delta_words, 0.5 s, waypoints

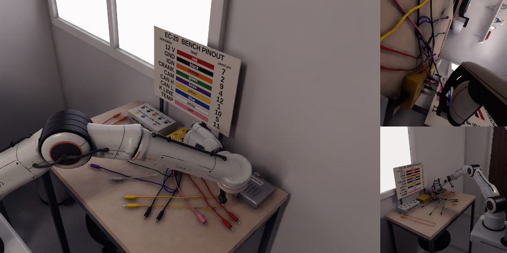R 100 655 877, 31 30 90, -94 -3 34, 0, tips 24 53 155, 26 78 157, 9 65 88, -15 62 79, -32 60 72. Base. Camera 778, 4 57 82, 100 -6 0

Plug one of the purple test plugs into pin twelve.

R left 3 down 25 away 1 ccw 1 tipright 4t502513493i502488494m500500500r500500500l501500499 B500500500
